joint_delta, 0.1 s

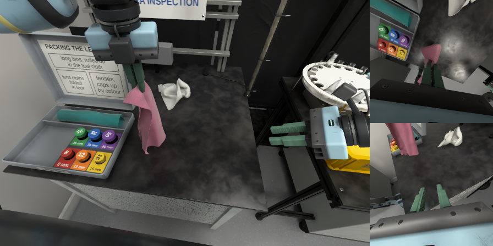R joints 115 73 -89 124 113 -41 -35, 464 -189 142, 24 75 -62, 95 -30 0, 28. L joints 137 36 -83 103 107 -103 82, 476 155 251, 0 0 -100, 21 -98 0, 3. Torso joints 367. Base. Head 8 50. Camera 205 11 464, 64 9 -77, 14 -99 0

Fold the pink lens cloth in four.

L500500500500500501499497 B500500500
